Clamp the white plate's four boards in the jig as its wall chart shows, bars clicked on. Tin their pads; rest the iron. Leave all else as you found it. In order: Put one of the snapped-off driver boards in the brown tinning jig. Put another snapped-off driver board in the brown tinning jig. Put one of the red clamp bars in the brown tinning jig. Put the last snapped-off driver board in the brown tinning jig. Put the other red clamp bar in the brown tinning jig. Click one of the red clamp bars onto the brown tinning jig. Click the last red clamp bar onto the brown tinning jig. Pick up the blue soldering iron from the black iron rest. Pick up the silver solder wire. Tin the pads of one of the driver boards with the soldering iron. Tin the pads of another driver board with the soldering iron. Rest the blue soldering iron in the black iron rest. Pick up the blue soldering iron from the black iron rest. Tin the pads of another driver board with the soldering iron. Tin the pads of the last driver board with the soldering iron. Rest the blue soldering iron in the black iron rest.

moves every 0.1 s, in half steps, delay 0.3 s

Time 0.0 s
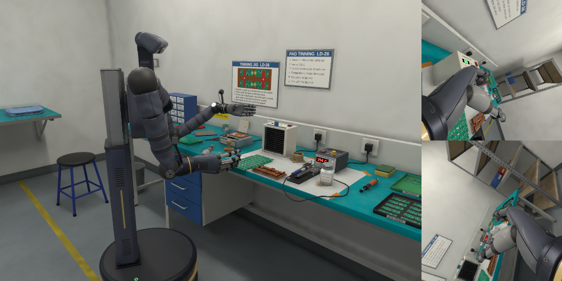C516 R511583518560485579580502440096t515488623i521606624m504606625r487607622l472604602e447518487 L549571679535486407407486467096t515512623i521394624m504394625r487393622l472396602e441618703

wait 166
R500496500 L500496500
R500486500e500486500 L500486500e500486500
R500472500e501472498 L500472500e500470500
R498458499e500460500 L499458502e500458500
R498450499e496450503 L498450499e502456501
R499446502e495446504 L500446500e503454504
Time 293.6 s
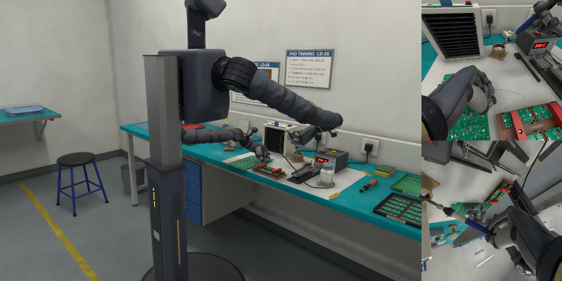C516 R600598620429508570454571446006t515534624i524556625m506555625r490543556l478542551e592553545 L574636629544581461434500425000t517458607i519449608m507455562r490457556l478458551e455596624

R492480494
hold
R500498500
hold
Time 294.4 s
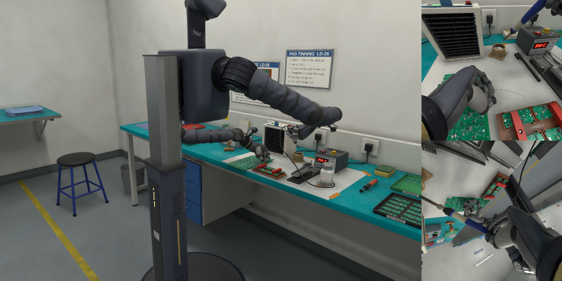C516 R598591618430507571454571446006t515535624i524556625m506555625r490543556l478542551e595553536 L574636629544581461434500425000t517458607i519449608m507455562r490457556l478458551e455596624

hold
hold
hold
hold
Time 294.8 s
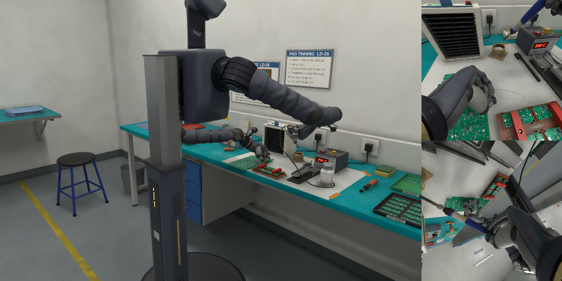C516 R598591618429507571454571446006t515535624i524556625m506555625r490543556l478542551e595553536 L574636629544581461434500425000t517458607i519449608m507455562r490457556l478458551e455596624

hold
hold
hold
hold
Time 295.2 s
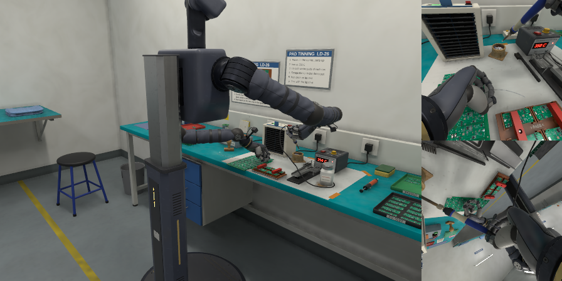C516 R598591618429507571454571446006t515535624i524556625m506555625r490543556l478542551e595553536 L574636629544581461434500425000t517458607i519449608m507455562r490457556l478458551e455596624

hold
hold
hold
Rt502513496
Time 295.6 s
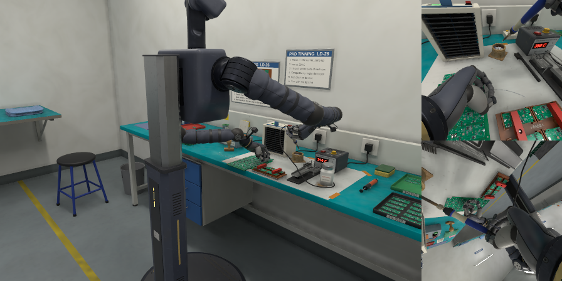C516 R598591618429507571454571446006t515535624i524556625m506555625r490543556l478542551e595553536 L574636629544581461434500425000t517458607i519449608m507455562r490457556l478458551e455596624

hold
hold
hold
hold
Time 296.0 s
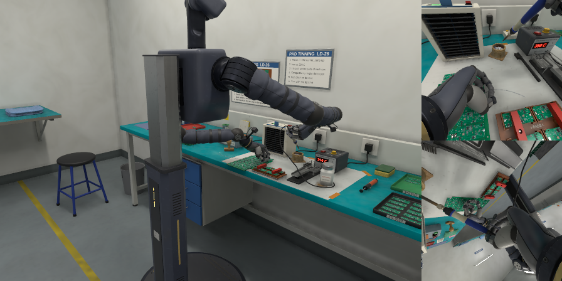C516 R598591618429507570454571446006t516534624i524556625m506555625r490543556l478542551e595553536 L574636629544581461434500425000t517458607i519449608m507455562r490457556l478458551e455596624

hold
hold
hold
hold
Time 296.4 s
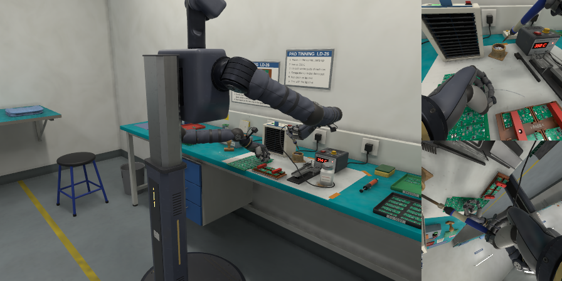C516 R598591618429507571454571446006t516535624i524556625m506555625r490543556l478542551e595553536 L574636629544581461434500425000t517458607i519449608m507455562r490457556l478458551e455596624

R502514505
R503528508
R503532511
R504528509
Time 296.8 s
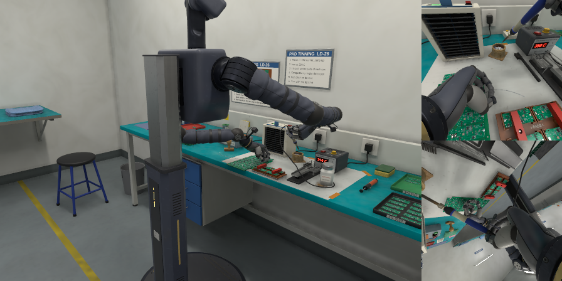C516 R598591618430507571454571446006t516534624i524556625m506555625r490543556l478542551e595553536 L574636629544581461434500425000t517458607i519449608m507455562r490457556l478458551e455596624

R503522506
R501518503
R502516501
R502516501
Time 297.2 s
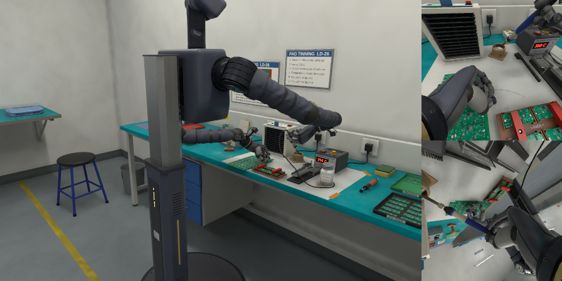C516 R599598620429507570454571446006t516535624i524556625m506554625r490543556l478542551e593554542 L574636629544581461434500425000t517458607i519449608m507455562r490457556l478458551e455596624

hold
hold
R500500500
R500500500
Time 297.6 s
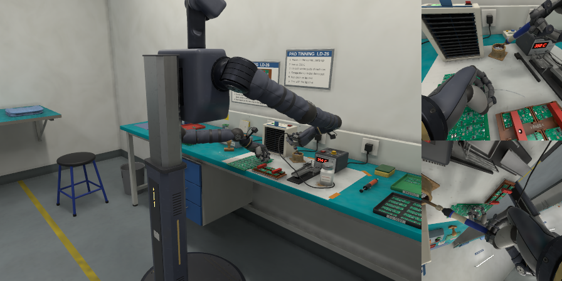C516 R599601620429507571454571446006t516535624i524556625m506555625r490543556l478542551e591554545 L574636629544581461434500425000t517458607i519449608m507455562r490457556l478458551e455596624

hold
hold
hold
hold
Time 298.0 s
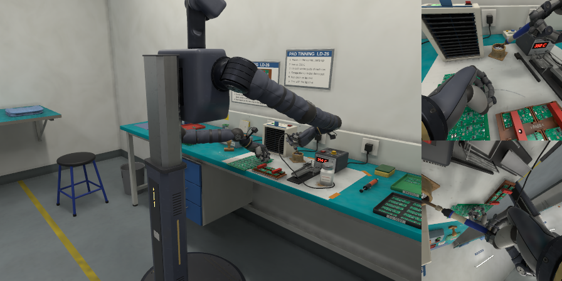C516 R599601620429507571454571446006t515535624i524556625m506555625r490543556l478542551e591554546 L574636629544581461434500425000t517458607i519449608m507455562r490457556l478458551e455596624

R493500505
R487500507
R492500498
R502500488
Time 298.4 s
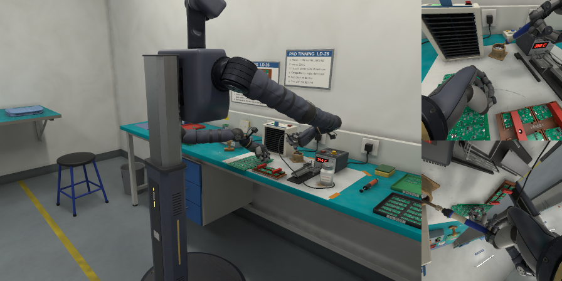C516 R599601621429507571454571446006t515535624i524556625m506555625r490543556l478542551e591554546 L574636629544581461434500425000t517458607i519449608m507455562r490457556l478458551e455596624

R506500485
R504500488
R496498500
R489498508
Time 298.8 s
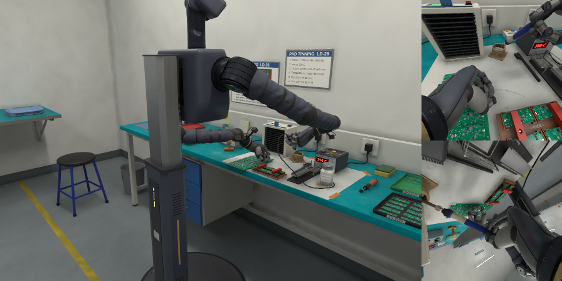C516 R598601620430507571454571446006t515535624i524556625m506555625r490543556l478542551e592555544 L574636629544581461434500425000t517458607i519449608m507455562r490457556l478458551e455596624

R493500510
R503500504
R511500497
R514500494
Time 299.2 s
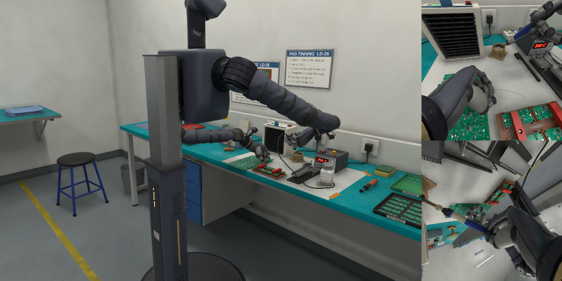C516 R597601620429507571454571446006t515535624i524556625m506555625r490543556l478542551e592555542 L574636629544581461434500425000t517458607i519449608m507455562r490457556l478458551e455596624

R506500501
R496498507
R489500508
R490500506
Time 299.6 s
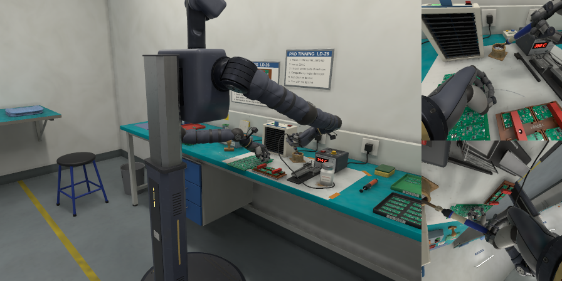C516 R600601620430507571454571447006t515535624i524556625m506555625r490543556l478542551e592554544 L574636629544581461434500425000t517458607i519449608m507455562r490457556l478458551e455596624

R497500496
R504498488
R504500488
R503498495
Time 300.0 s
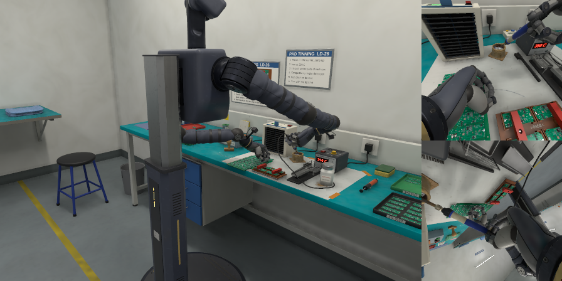C516 R598601621429507570454571446006t515535624i524556625m506555625r490543556l478542551e591555545 L574636629544581461434500425000t517458607i519449608m507455562r490457556l478458551e455596624

R497492501
R495484504
R495478502
R496470495
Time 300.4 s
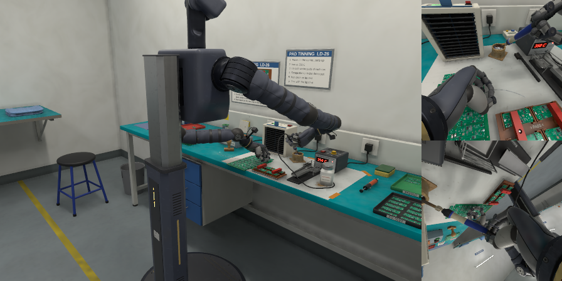C516 R599601619430507571454571446006t515535624i524556625m506555625r490543556l478542551e592555543 L574636629544581461434500425000t517458607i519449608m507455562r490457556l478458551e455596624

R496466491t501514495i499493498
R495468493
R496480495
hold
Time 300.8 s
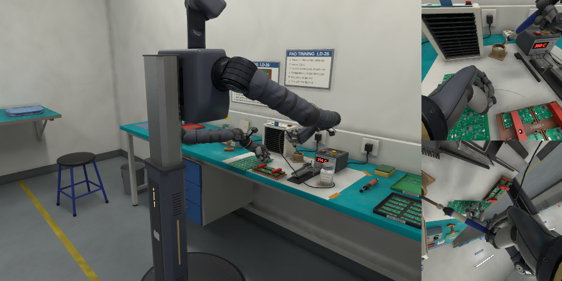C516 R597596619430508571454571446006t516535624i524556625m506555625r490543556l478542551e593555539 L574636629544581461434500425000t517458607i519449608m507455562r490457556l478458551e455596624

R500498500
hold
hold
hold
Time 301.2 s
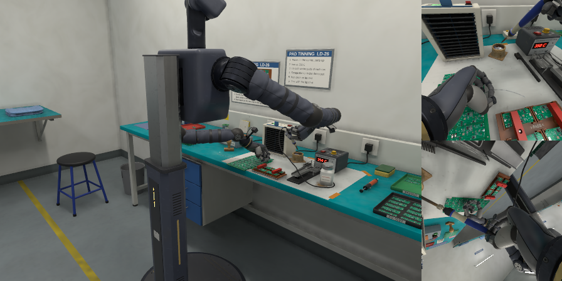C516 R597592618430508571454571446006t516535624i525557626m506555625r490543556l478542551e594555536 L574636629544581461434500425000t517458607i519449608m507455562r490457556l478458551e455596624

hold
hold
R488492485
R474482468499500502500e508506441
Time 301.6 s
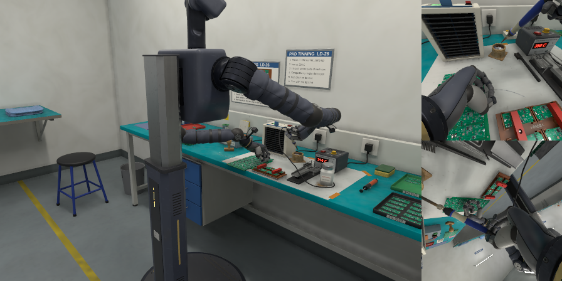C516 R597592618429507571454571446006t516535624i525557626m506555625r490543556l478542551e594555536 L574636629544581461434500425000t517458607i519449608m507455562r490457556l478458551e455596624

R461470450495500509500
R455462443489502517500i498492497
R459462445482504526500t501516494i497491496m499493497
R467462451477506535500t501518493i497490496m499492496
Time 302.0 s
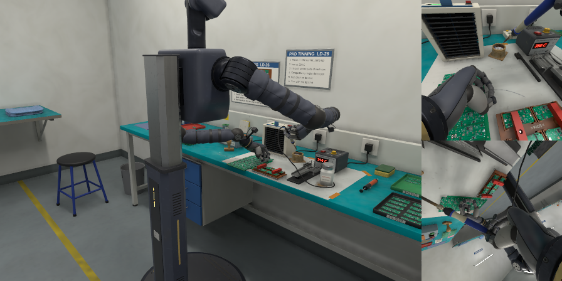C516 R593590614430507571453570446006t516535624i525557626m506555625r490543556l478542551e595556530 L574636629544581461434500425000t517458607i519449608m507455562r490457556l478458551e455596624

R470464453474506541500t502519493i498490496 L499500502
R471464451472504540500i498489496
R471464451473504538500
R470468457477504535500
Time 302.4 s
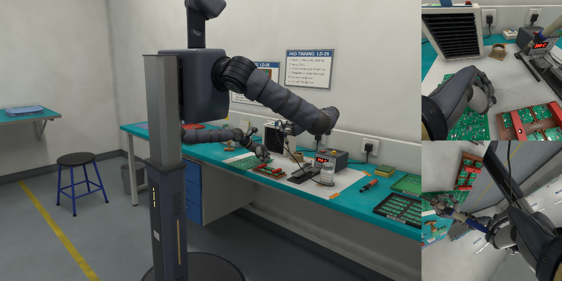C516 R585581603431503573438550440005t515535624i524556625m506555625r490543556l478542551e595557516 L574636629544581461434500425000t517458607i519449608m507455562r490457556l478458551e455596624

R472490476483504527500
R472514497489502517500
R477526510495500509500t501516495i498491497m500493498
R481526515t501513496i498493498m500495499
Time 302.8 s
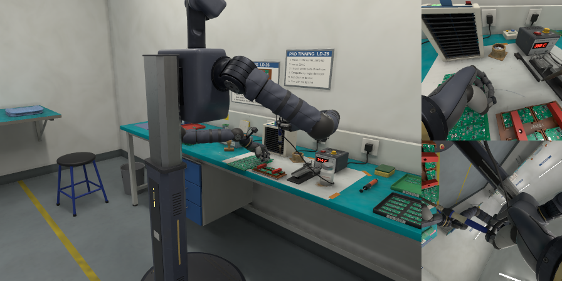C516 R579575593434499575426520435005t516535624i524556625m506555625r490543556l478542551e594558506 L574636629544581461434500425000t517458607i519449608m507455562r490457556l478458551e455596624

R490518511m500495498
Rm499494497
Ri499492497
hold
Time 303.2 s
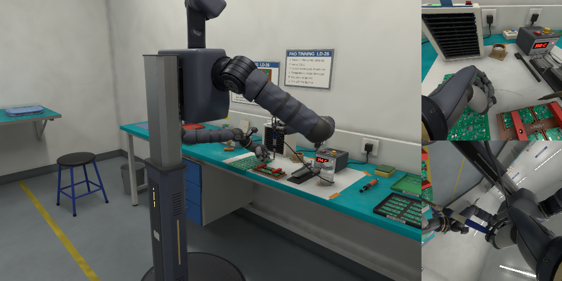C516 R575579595434498575425514435006t515535624i524556626m506555626r490543556l478542551e591562506 L574636629544581461434500425000t517458607i519449608m507455562r490457556l478458551e455596624

hold
hold
hold
hold
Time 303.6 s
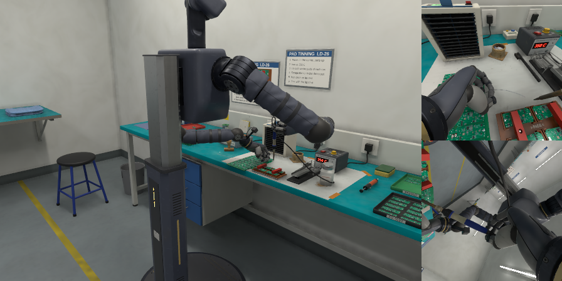C516 R575580596434498575425514435006t515535624i525556625m505555626r490543556l478542551e591562507 L574636629544581461434500425000t517458607i519449608m507455562r490457556l478458551e455596624

hold
hold
hold
hold
